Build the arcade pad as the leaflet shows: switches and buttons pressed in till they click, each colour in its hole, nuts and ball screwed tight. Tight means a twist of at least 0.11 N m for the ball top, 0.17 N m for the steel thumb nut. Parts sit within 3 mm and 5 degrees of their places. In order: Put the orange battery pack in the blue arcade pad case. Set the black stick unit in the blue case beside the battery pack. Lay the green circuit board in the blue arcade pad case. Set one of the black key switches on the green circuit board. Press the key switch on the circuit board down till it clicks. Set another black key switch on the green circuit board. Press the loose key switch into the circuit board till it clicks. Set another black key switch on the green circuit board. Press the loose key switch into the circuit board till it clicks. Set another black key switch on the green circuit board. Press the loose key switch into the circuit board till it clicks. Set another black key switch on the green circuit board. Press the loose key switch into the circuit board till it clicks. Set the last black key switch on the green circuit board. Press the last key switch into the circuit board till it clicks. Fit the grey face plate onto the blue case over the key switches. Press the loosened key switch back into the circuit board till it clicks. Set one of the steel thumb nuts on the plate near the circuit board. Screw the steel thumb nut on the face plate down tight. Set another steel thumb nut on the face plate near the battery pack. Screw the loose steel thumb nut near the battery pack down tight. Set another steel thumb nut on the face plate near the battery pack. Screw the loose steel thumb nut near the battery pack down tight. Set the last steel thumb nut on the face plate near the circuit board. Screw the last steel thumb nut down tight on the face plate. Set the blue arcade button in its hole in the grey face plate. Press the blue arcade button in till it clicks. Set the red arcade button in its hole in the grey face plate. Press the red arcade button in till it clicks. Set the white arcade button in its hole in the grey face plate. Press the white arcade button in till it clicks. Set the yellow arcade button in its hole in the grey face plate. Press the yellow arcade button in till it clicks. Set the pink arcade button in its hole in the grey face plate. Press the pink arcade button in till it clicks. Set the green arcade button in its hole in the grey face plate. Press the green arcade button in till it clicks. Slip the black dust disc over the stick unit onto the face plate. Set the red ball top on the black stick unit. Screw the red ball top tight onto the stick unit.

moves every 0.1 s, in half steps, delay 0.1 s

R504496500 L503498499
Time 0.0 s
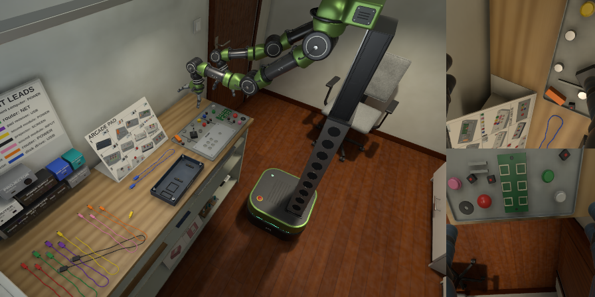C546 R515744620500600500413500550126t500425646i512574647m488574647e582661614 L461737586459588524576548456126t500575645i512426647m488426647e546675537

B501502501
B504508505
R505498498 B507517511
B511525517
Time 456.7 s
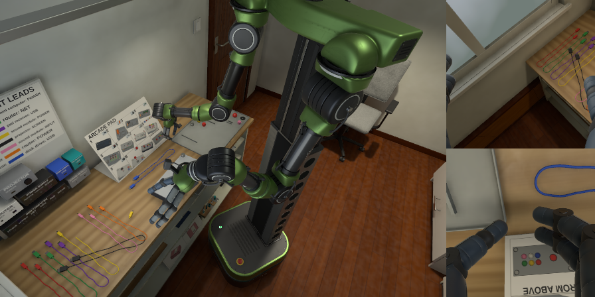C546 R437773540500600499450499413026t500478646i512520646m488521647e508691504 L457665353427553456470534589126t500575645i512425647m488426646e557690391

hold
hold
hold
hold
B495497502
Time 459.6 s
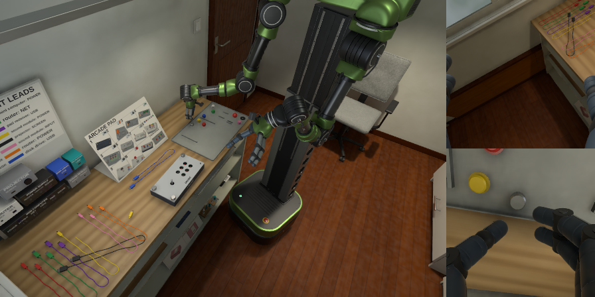C546 R463774588500600500474500404026t500478646i512520646m488521647e541691567 L522665408438553442452534581126t500575645i512425647m488426646e613690467

hold
hold
R503518499t500498500i500502500m500501500
R504538500
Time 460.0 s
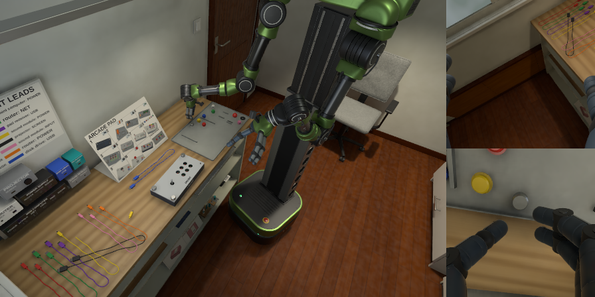C546 R463774589500600500474500404026t500478646i512520646m488521647e541691567 L523665409438553441452534581126t500575645i512425647m488426646e613690467

R508564502
R508578502
R506576501
R504564500
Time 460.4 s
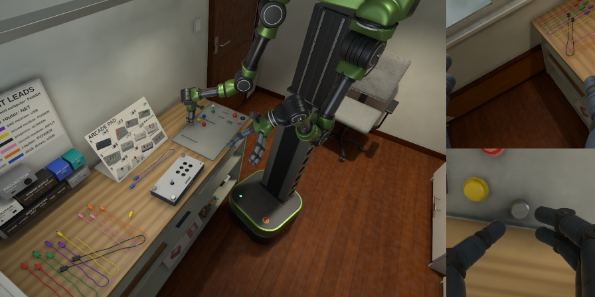C546 R464782589500600500474500404029t500476646i512522646m488522647e538691567 L523665408438553441452534581126t500575645i512425647m488426646e613690467

R503540499500498500500
hold
hold
hold
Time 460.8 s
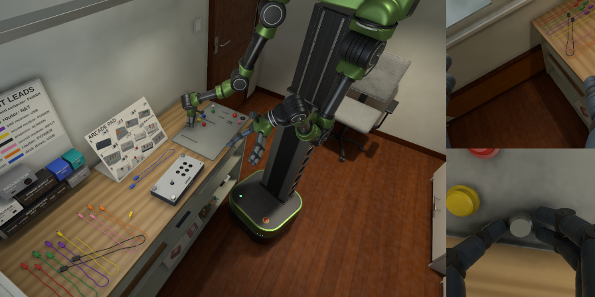C546 R464790589501600500474500403029t500476646i512522646m488522647e533689567 L522665408438553441452534581126t500575645i512425647m488426646e613690467

hold
hold
Rt500504500i500497500m500496500
Rt500505500i500496500m500495500
Rt500505500m500495500
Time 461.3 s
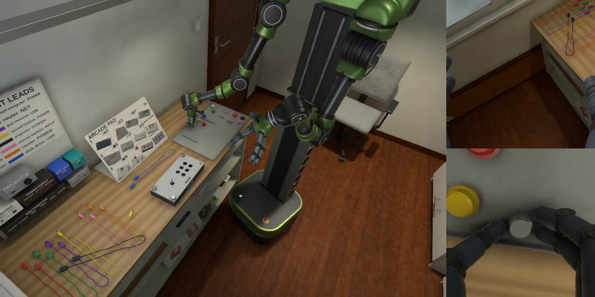C546 R464790589500600500474500403028t500477645i512522646m488522647e533689567 L523665409438553441452534581126t500575645i512425647m488426646e613690467

Rt500505500i500496500m500495500
Rt500505500i500496500m500495500
Rt500500499i500496500m500499500
Rt500501499i500501500m500498499
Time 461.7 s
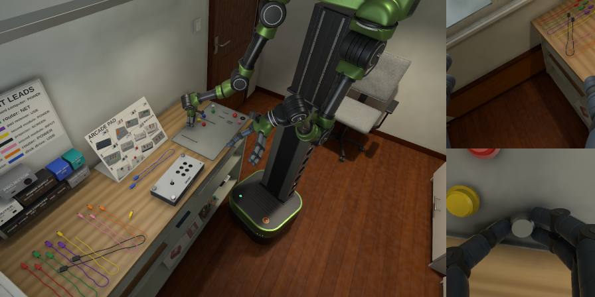C546 R464790589500600500474500403019t500481646i512517646m488517647e533689567 L523665408438553441452534581126t500575645i512425647m488426646e613690467

R502500501t500506498i500498499m500496498
Rt500511497i500495498m500493498
Rt500512496i500492497m500491497
R503496499
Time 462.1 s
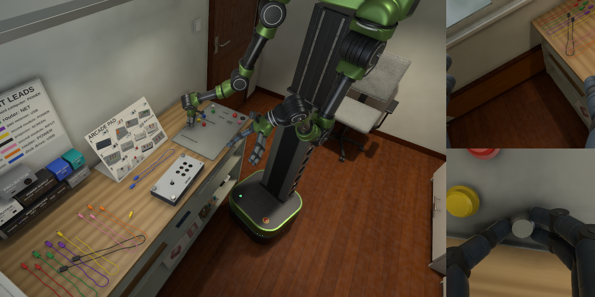C546 R464790589500600500474500403017t500483645i512517646m488517647e533689567 L523665408438553441452534581126t500575645i512425647m488426646e613690467

R504484491500494500500m500490497
R507470477500484500500
R513464444500460500500
R520468412500436500500
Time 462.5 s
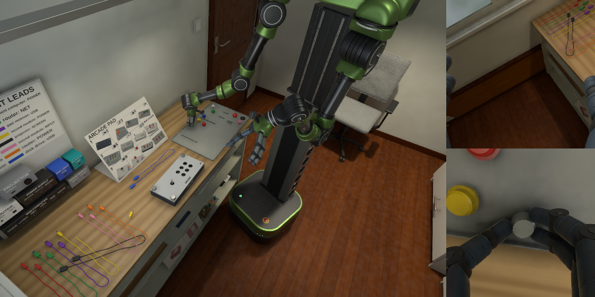C546 R464789588500600500477500403016t500484645i512516646m488517647e535690567 L522665409438553441452534581126t500575645i512425647m488426646e613690467

R527474382500414500500
R531476364499402502500
R533478356499394502500
R532478354497392501500
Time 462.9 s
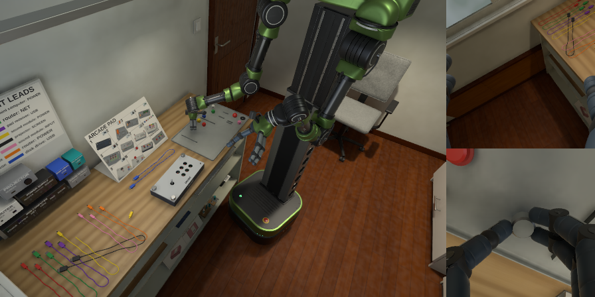C546 R468784572501600500517500401016t500484645i512516646m488517647e548692564 L523665408438553441452534581126t500575645i512425647m488426646e613690467

R533478352497390501500
R531478351497390501500
R533478352497390501500
R531478351497390501500
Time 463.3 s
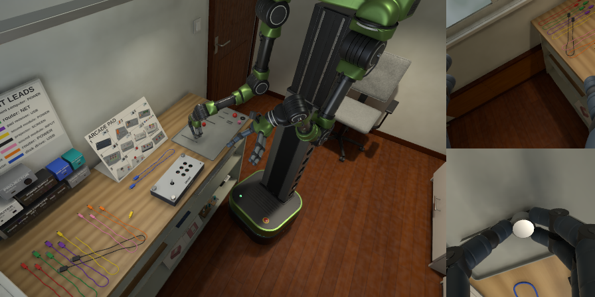C546 R472781549500600501569500427016t500484645i512516646m488517647e559693566 L523665408438553441452534581126t500575645i512425647m488426646e613690467

R531478351498392499500
R532480349498392499500
R532480349498392499500
R531478351496392500500
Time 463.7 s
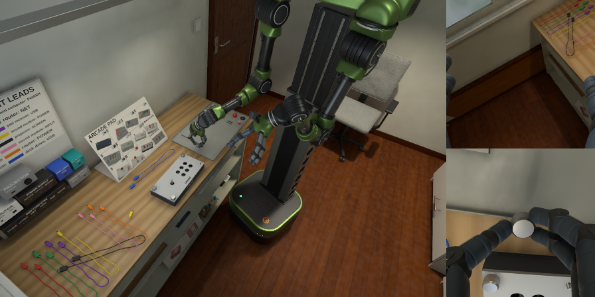C546 R477778525501600501598500478016t500484645i512516646m488517647e561693567 L523665408438553441452534581126t500575645i512425647m488426646e613690467

R529478359496396500500
R525480372496406500500
R521484395496422500500
R515488421496442500500
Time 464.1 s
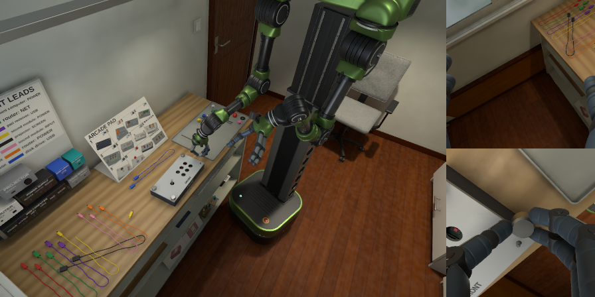C546 R482775503500600501594499534016t500484645i512516646m488517647e559693565 L523665408438553441452534581126t500575645i512425647m488426646e613690467

R510492451498464499500
R506494474
hold
R501498498498498499500
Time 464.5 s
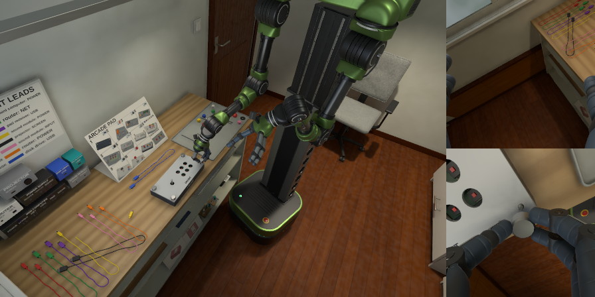C546 R484773493500600500582500557016t500484645i512516646m488517647e556693563 L523665408438553441452534581126t500575645i512425647m488426646e613690467

hold
hold
hold
R502498501
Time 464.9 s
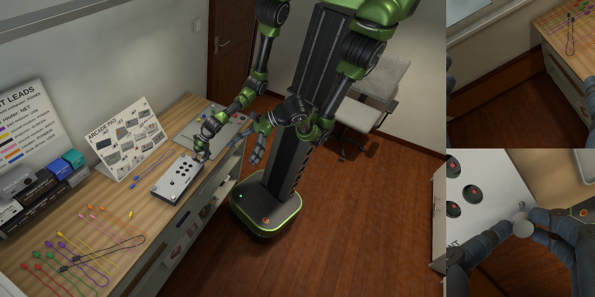C546 R484773492500600500582500558016t500484645i512516646m488517647e556693562 L523665408438553441452534581126t500575645i512425647m488426646e613690467

hold
R500502504
R495510511500500496500
R491518514501500494500
R490522513
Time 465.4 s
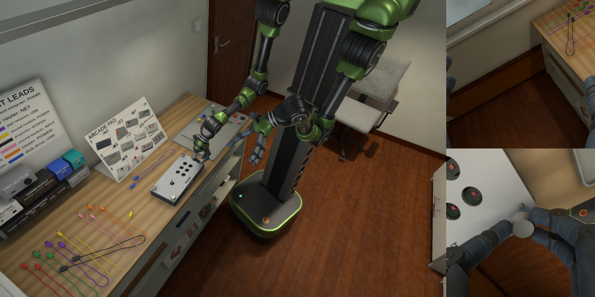C546 R484774493502600500582499558016t500484645i512516646m488517647e556693562 L523665408438553441452534581126t500575645i512425647m488426646e613690467

R493522510502500496500
R497516507
R500514504
R502514501
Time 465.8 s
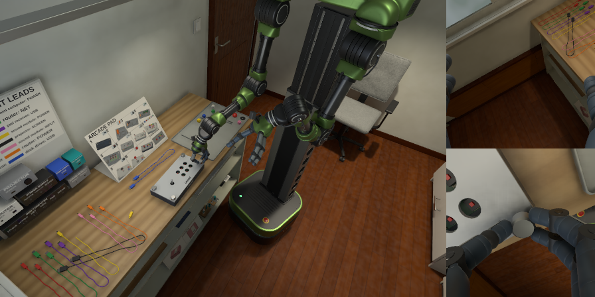C546 R482777494504600501582497558016t500484645i512516646m488517647e554693561 L523665408438553441452534581126t500575645i512425647m488426646e613690467

R502512501
R502508501t500509497m500489496
hold
hold
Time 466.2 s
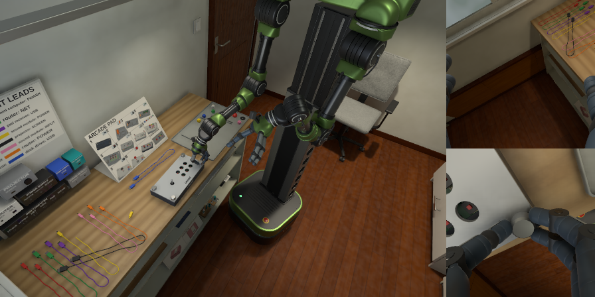C546 R483779494504600501582497558016t500484645i512516646m488517647e553693560 L523665408438553441452534581126t500575645i512425647m488426646e613690467

hold
R502500501500522500500
R501500503500548500500
R501500503500578500500
R503500504500598500500
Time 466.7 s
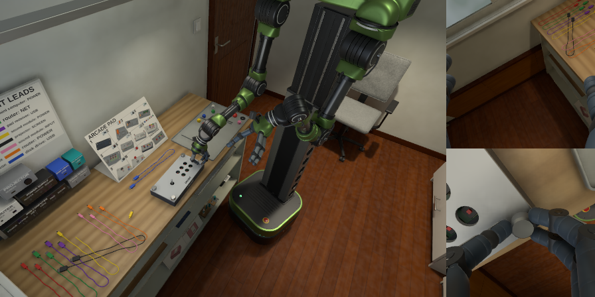C546 R483779494504600500589496546016t500483645i512516646m488516647e553693560 L523665408438553441452534581126t500575645i512425647m488426646e613690467

R503500504500618500500
R503500504500636500500
R503500504502648501500
R504500502502654501500
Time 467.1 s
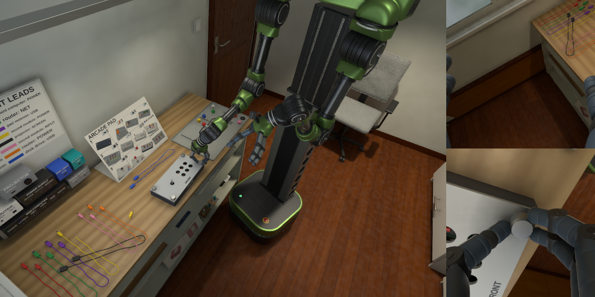C546 R483779495505600497599495485016t500483645i512515645m488516646e551692556 L523665408438553441452534581126t500575645i512425647m488426646e613690467

R504500502504656502500
R504500502504656502500
R504500500504656500500
R504498500503656499500
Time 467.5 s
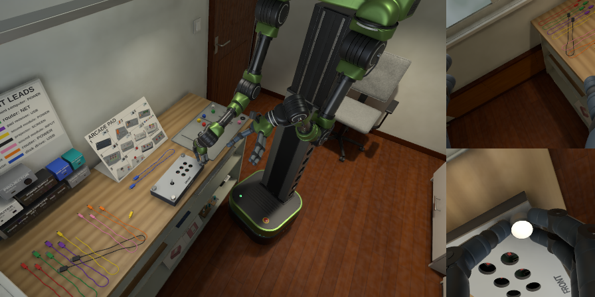C546 R483780495501600495555495416016t500483645i512515645m488516646e544690546 L523665408438553441452534581126t500575645i512425647m488426646e613690467

R504498500503656499500
R504498500501656498500
R504498497502656496500i500495499m500491497
R504498497502658496500
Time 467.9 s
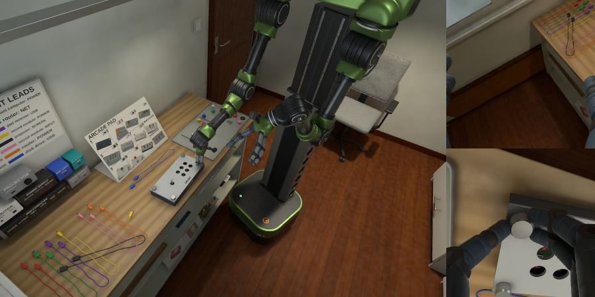C546 R483780495496600496474495404016t500482645i512515645m488516646e534685538 L523665408438553441452534581126t500575645i512425647m488426646e613690467

R504498497500658496500
R504498497499656497500
R502498496499656497500
R502498496499656497500
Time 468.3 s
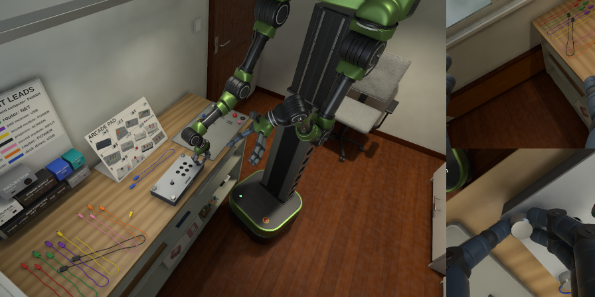C546 R484780494495600500410496456016t500482645i512515646m488516646e528683537 L523665408438553441452534581126t500575645i512425647m488426646e613690467

R501498498499658497500
R501498498498656499500
R499498497498656499500
R499498497498656499500
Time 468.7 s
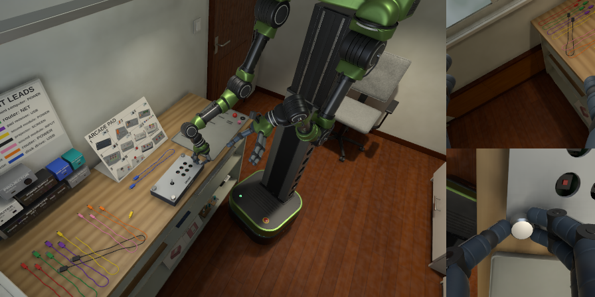C546 R483780494497600504408496538016t500483645i512515646m488516646e531686544 L523665408438553441452534581126t500575645i512425647m488426646e613690467

R498498499498656499500
R500498500497656501500
R500498500497654501500
R500498500497652501500
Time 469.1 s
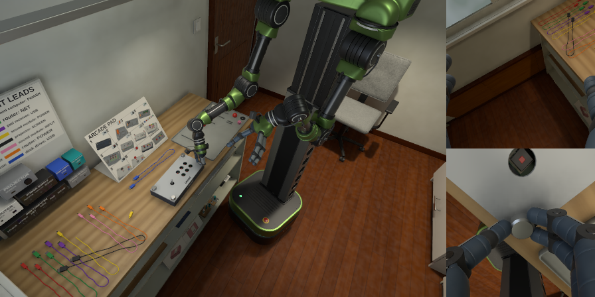C546 R483780494501600505468495594016t500483645i512515646m488516647e541690553 L523665408438553441452534581126t500575645i512425647m488426646e613690467

R500498500496618503500
R501498498496574503500
R501498498
hold
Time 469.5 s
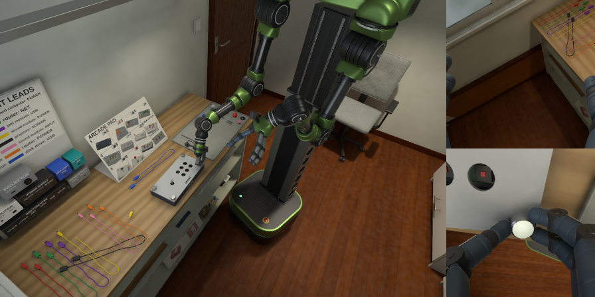C546 R483779494503600503528496596016t500483645i512516646m488517647e550692558 L523665408438553441452534581126t500575645i512425647m488426646e613690467

hold
hold
R504496502496486503500t500508497
R505496503493466506500t500504499i500497499m500495499
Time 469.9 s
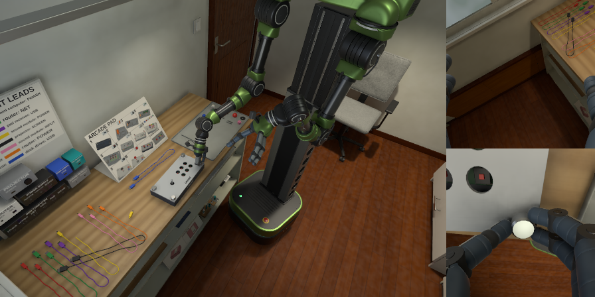C546 R483779494503600502531497595016t500484645i512516646m488517647e550692559 L523665408438553441452534581126t500575645i512425647m488426646e613690467

R505496503494428504500t500499500i500501500m500501500
R505496503496394503500t500498500i500502500m500502500
R504498502497368501500t500498500i500503500m500503500
R504498502498356499500t500497500i500504500m500504500
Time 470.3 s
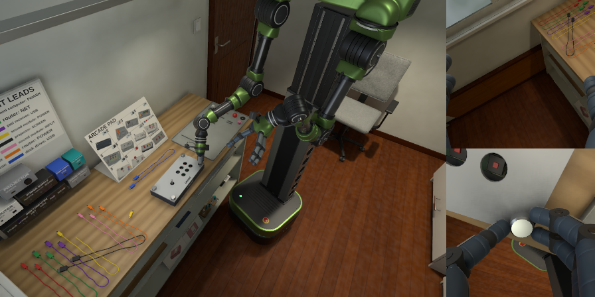C546 R483779494500600501492499600020t500481646i512518646m488518647e549692558 L523665408438553441452534581126t500575645i512425647m488426646e613690467

R502498501498350499500t500496500i500504500m500504500
R502496501499348497500
R502496501499348497500i500502500
R502496501500350496500
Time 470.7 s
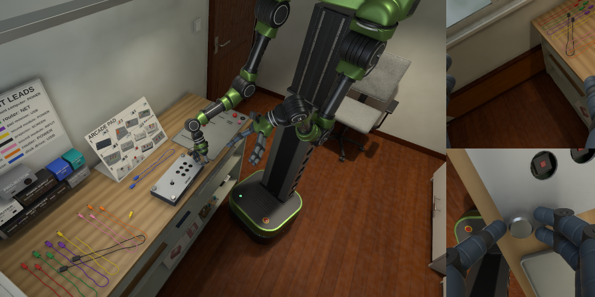C546 R483779494499600500423499563028t500477646i512521646m488522647e538689551 L523665408438553441452534581126t500575645i512425647m488426646e613690467

R504496502502350496500
R504496502503350499500
R504496502503350499500
R504496502503350499500
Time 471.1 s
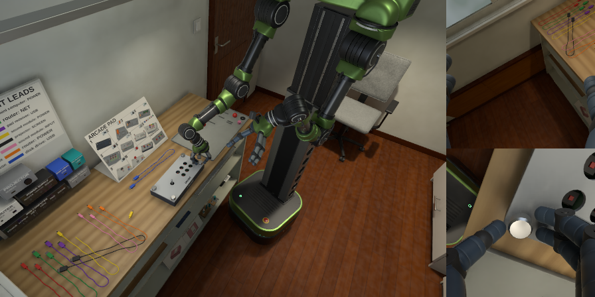C546 R483779494499600499401499487029t500476646i512522647m488522647e527684541 L523665408438553441452534581126t500575645i512425647m488426646e613690467

R503496504503350499500
R503498504503350499500
R501496503502350501500
R501498503502348501500
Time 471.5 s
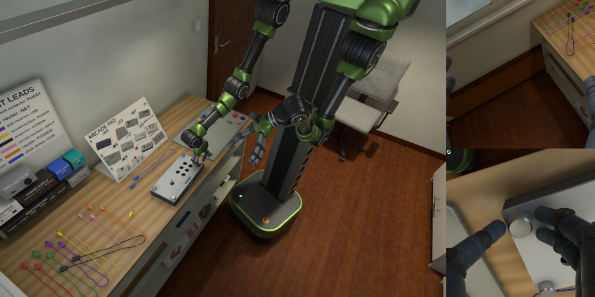C546 R483779494500600499441499419029t500476646i512522647m488522647e526681535 L523665408438553441452534581126t500575645i512425647m488426646e613690467

R501498503502348501500
R501498503502350501500
R501498503501350503500
R502498501501350503500
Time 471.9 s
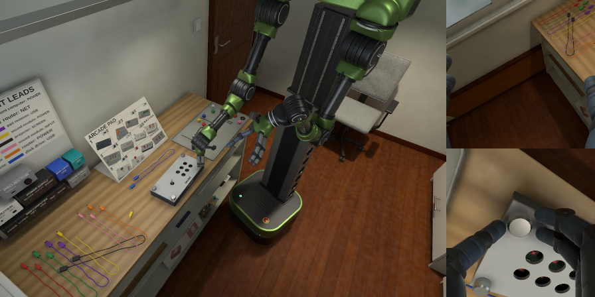C546 R483779494501600499519499402029t500476646i512522647m488522647e534685537 L523665408438553441452534581126t500575645i512425647m488426646e613690467

R502498501501350503500
R501498503501350503500
R501498503499348502500
R502498501499350502500
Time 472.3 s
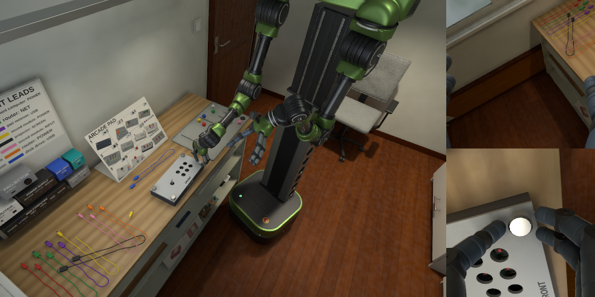C546 R483779494502600500585499447029t500476646i512522647m488522647e545690547 L523665408438553442452534581126t500575645i512425647m488426646e613690467

R502498501496356503500
R502498501496364503500
R500498500495376502500
R498498499495390502500
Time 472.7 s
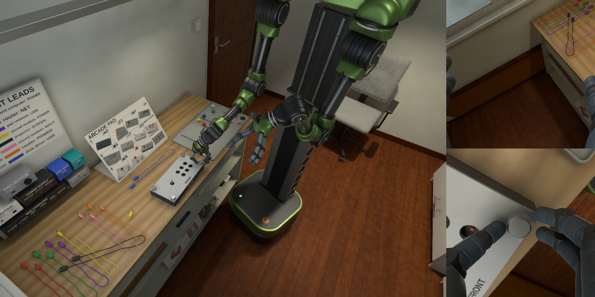C546 R484779495502600502597498522029t500476646i512522647m488522647e552692558 L523665408438553442452534581126t500575645i512425647m488426646e613690467

R496498498494422504500
hold
hold
R501498503499494502500
